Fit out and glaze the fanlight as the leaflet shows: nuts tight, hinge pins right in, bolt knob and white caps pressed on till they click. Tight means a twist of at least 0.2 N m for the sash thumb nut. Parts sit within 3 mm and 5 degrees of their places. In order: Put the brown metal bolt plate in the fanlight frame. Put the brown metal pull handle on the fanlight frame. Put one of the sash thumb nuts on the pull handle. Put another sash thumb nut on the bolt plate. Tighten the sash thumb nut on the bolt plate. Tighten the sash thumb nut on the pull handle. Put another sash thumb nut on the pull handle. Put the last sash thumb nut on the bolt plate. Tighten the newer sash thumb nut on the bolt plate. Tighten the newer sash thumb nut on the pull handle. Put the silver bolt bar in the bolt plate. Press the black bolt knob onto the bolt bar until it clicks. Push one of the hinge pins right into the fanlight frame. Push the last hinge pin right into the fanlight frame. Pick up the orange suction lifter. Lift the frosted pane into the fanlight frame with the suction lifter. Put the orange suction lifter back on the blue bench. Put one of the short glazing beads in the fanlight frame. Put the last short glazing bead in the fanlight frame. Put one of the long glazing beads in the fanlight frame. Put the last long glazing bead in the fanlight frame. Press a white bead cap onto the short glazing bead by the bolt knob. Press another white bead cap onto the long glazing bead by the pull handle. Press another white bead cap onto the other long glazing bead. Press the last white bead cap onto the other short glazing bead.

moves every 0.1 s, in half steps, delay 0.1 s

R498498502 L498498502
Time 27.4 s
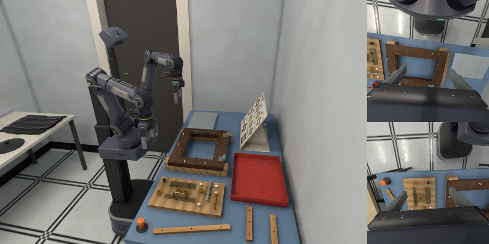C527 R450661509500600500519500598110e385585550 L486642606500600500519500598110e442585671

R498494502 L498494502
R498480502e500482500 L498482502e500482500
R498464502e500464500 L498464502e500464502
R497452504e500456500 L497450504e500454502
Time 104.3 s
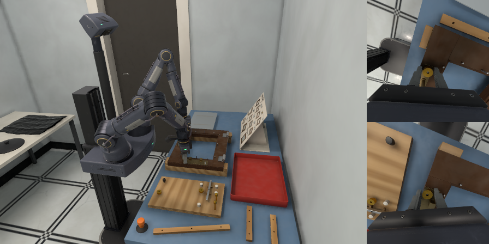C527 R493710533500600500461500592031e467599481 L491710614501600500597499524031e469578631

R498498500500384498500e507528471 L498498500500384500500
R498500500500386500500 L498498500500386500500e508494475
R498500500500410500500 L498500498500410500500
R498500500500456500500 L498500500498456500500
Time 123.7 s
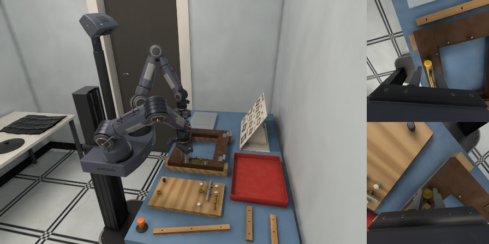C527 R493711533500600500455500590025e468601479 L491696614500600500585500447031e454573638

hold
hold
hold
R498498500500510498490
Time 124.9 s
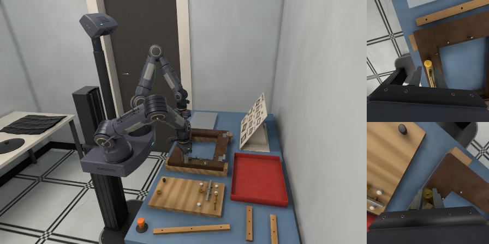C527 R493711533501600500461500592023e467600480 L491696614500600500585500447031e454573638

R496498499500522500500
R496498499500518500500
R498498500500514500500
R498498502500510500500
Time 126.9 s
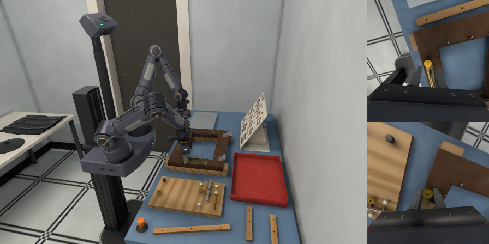C527 R493710533501600500481500598031e467598482 L491696614500600500585500447031e454573638

hold
hold
hold
R496500497
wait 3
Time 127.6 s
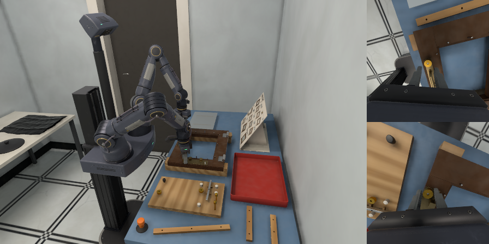C527 R493710533501600500481500598031e467599482 L491696614500600500585500447031e454573638

R498476500 L492500476500500500508
R497452493 L486502449
R490440464 L479506420500498500500
R483446430 L475508403
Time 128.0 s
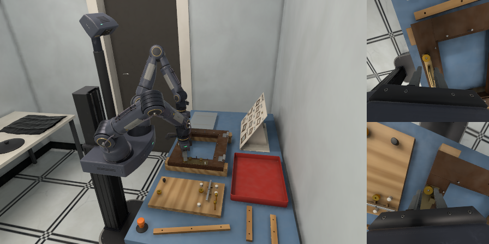C527 R493702530501600500481500598031e461593478 L489697604500600500585500447031e458573636

R479464405 L472508394
R476482395e436482431 L471506390500498500500
R475492391e436488433 L471508390
R477496393 L472508394
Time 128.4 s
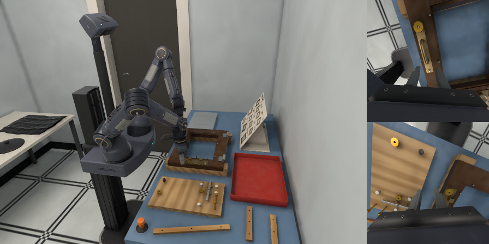C527 R488697509501600500481500598031e448588464 L483699581500600500586500448039e469576623

R479496393 L473508392498498500500
R477496393 L473508390
R475496391 L473508390500498500500
R477496391 L472508394500498500500
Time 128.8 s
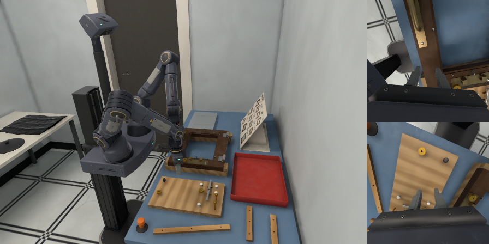C527 R484697486501600500481500598031e434585455 L478701558500600500586500449039e478579604

R478496395e442498468 L472508396498498500500
R477494393e446502471 L472508394498498500500
R475494393e449502476 L471508392500498500500
R478494395e456502481 L472508394500498500500
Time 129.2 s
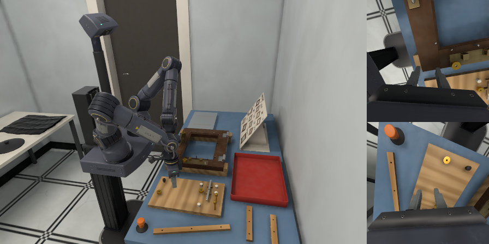C527 R479696463501600501481500598031e422585449 L472703535500600501587500451039e480584585

R479496393e461506479 L473508392498498500500
R477496393e465510480 L474508395498498500500
R476496397e469512481 L474508397
R477494401e475514482 L472508394498498500500
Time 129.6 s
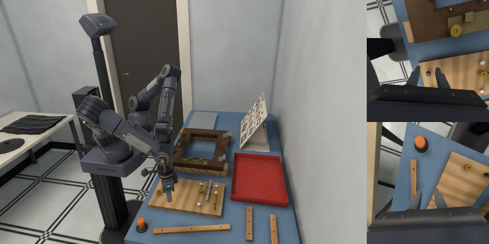C527 R475695439501600501481500598031e414587445 L467705512500600501588500452039e479592567

R482496422e482514483 L472508396498498500500
R487496445 L472512396498498500500
R494498473 L477522403
L479532416498498500500
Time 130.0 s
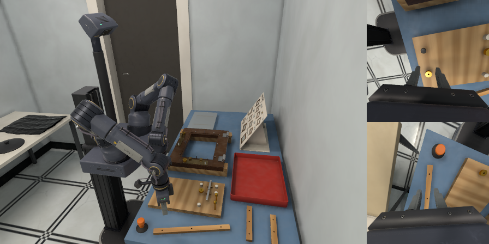C527 R472695427501600501481500598031e411589442 L462708490500600500588500453039e474602551

L486538449
L494540477
L499526496
L500510502
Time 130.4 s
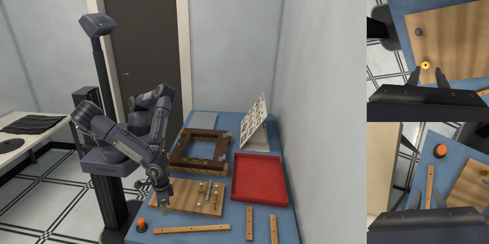C527 R472695427501600500481500598031e411589442 L460716482500600500589500454039e472610544

hold
hold
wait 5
R499496506 L497498504
hold
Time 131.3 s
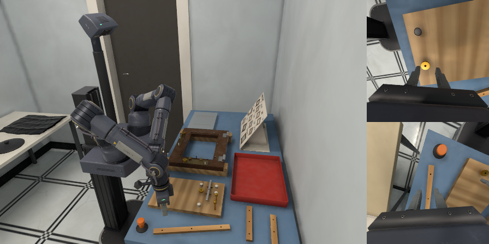C527 R472695427501600500481500598031e411589443 L460716482500600500589500454039e472610544

hold
hold
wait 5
L495512507
L490528511500502500500
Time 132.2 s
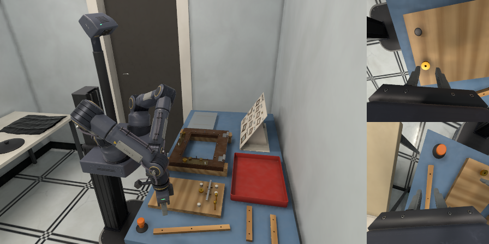C527 R472695427501600500481500598031e411589443 L460716482500600500589500454039e472610544

L491534509
L495530503e506526491
L500520502
hold
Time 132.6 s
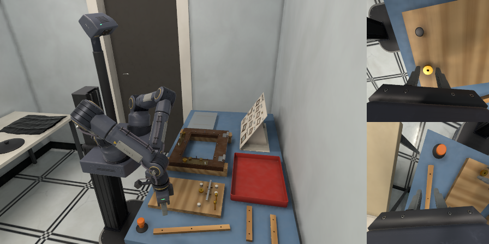C527 R472695427501600500481500598031e411589443 L459723484500600500588500453039e473614542

hold
L497498504500500500473
hold
hold
hold
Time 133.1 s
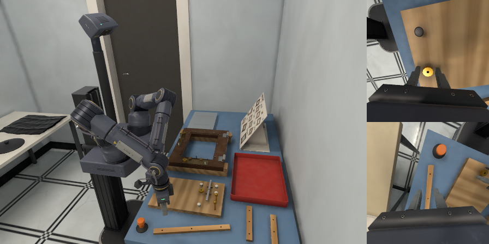C527 R472695427501600500481500598031e411589443 L459724484500600500588500453029e473614542

hold
hold
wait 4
R513504522500502498508 L500476502
R529514543500504498500 L499452506
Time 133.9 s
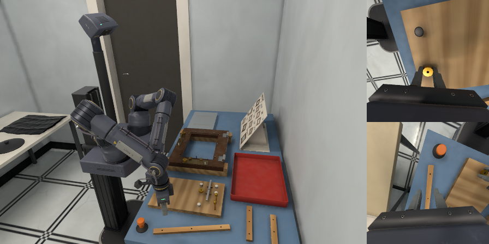C527 R473695427501600500481500598031e412589443 L459723484500600500588500453025e473613542

R548522566500504500500 L504436525500496500500
R560528583500506500500 L510438548500490500500
R566530592498508500500 L519452572500480500500
R564530591498508500500e574528506 L521472586502470500500
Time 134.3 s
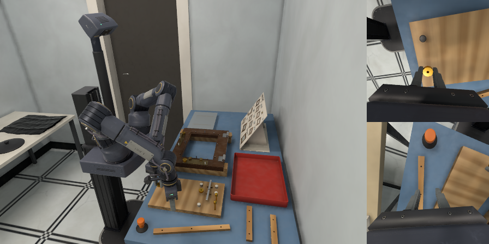C527 R484701442502600500485500599039e424592444 L460711490500600499590500457025e474601552

R565530589500506500500 L523484597502466500500
R565530587500506500500 L522490603500466500500
R563530587500506500500 L524492605500468500500
R565530589500508498500 L526492605500468500500
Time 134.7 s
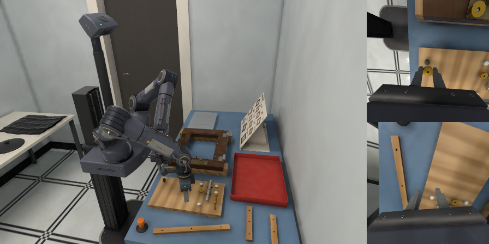C527 R498707460501600500490500599039e441599447 L465708511500600500598500481025e476590565

R565530589500508498500 L526492605502468500500
R561528585500506500500 L524492605502470500500
R548522568500504500500e556536531 L524492603500470500500
R533516548500504498500 L524492603500468498500
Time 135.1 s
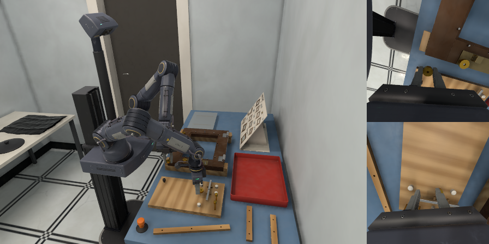C527 R511714478501600500495500600039e456606456 L471707533500600500600500503025e475582579

R516508527 L525492607500468498500
L524492603500470500500
L524494603502468500500
L524494603502468500500
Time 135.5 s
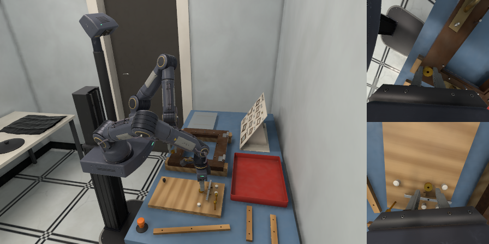C527 R514716483502600500496500600039e458608457 L476705555500600500596500527025e473577593

L524494603500468500500
L523492599500470500500
L518494578502476500500
L511496555502484500500
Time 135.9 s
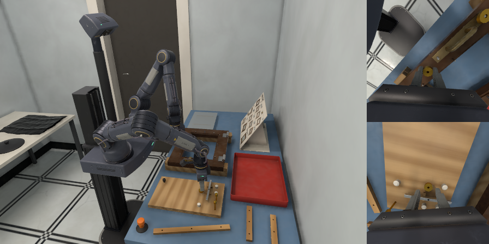C527 R514716483502600500496500600039e458608457 L482704576500600500588500548025e470574608

L505498529500492500500
hold
hold
hold
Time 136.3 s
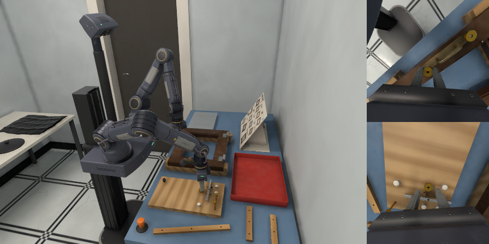C527 R514716483502600500496500600039e458608457 L483704581500600500585500553025e469574611

hold
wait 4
R500498500 L498500498
R500500498
R498500500
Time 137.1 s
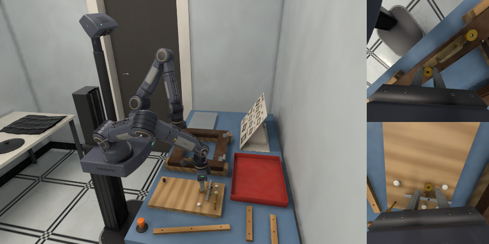C527 R515716483502600500496500600039e458608457 L483704581500600500585500553025e470574610

hold
hold
hold
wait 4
R497514504
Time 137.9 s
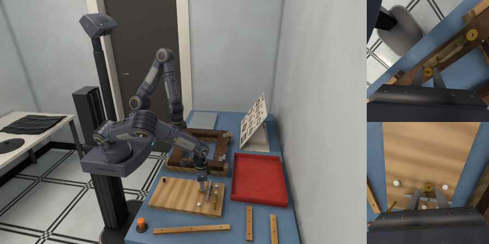C527 R514716483502600500496500600039e458608457 L483704581500600500585500553025e470574610

R495530505500500502500
R495536503
R498532502
R498518500
